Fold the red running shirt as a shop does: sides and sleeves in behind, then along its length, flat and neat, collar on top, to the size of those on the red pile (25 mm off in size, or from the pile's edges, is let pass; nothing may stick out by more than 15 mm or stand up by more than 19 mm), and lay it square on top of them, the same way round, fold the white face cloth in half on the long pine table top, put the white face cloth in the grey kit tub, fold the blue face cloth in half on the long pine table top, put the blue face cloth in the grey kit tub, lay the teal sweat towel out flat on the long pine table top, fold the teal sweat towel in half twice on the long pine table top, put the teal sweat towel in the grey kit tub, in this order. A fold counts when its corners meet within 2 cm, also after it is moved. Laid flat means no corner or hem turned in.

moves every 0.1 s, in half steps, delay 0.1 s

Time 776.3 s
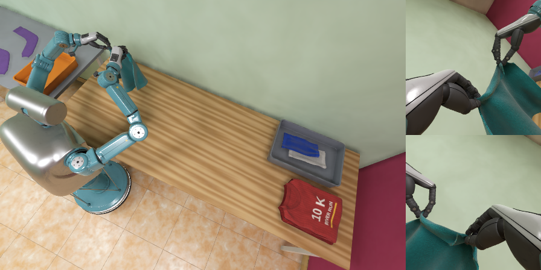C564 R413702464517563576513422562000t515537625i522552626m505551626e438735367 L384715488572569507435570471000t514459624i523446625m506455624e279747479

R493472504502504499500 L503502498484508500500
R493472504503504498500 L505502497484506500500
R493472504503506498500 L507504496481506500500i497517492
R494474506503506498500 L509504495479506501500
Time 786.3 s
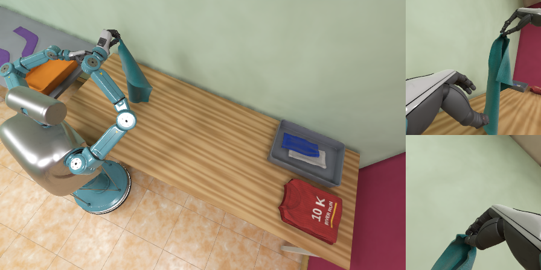C564 R408683469529558577520418554000t514537625i522552626m505551626e427721374 L354744478571554455433534435063t515492624i521414625m504414625e239752463

hold
hold
hold
hold
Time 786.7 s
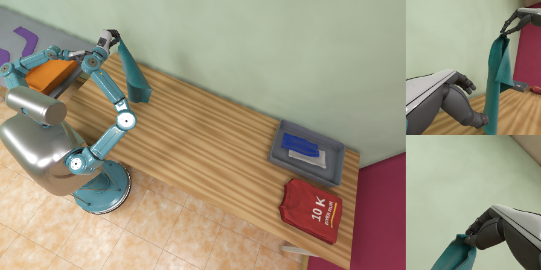C564 R408683469529558577520418554000t514537625i522552626m505551626e427721374 L354744478571554455433534435063t515492624i521414625m504414625e239752463

hold
hold
hold
hold
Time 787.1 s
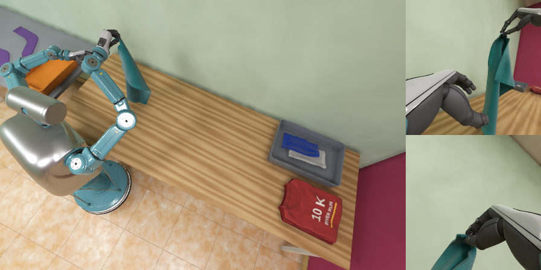C564 R408683469529558577520418554000t514537625i522552626m505551626e427721374 L354744478571554455433534435063t515492624i521414625m504414625e239752463

hold
hold
hold
hold
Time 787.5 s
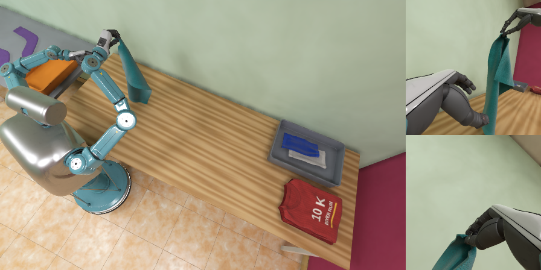C564 R408683469529558577520418554000t514537625i522552626m505551626e427721374 L354744478571554455433534435063t515492624i521414625m504414625e239752463

hold
hold
hold
hold
